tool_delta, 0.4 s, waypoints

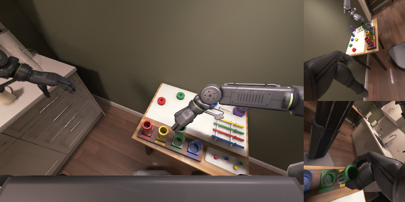R 135 508 207, 0 100 1, -87 1 -49, 43, tips 12 11 104, 20 66 105, 5 67 105, -8 35 47, -18 35 43. L -390 392 312, -1 100 0, -97 -1 -26, 81, tips 13 10 103, 18 -89 104, 3 -90 105, -11 -90 102, -24 -88 86. Base. Head 0 55. Camera 1560, 0 82 57, 100 0 0

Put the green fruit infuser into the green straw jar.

R524499508500501499485t502523496i499488498m500488497r500500500l501499501 L500500500500500499500 B501500500 E502500
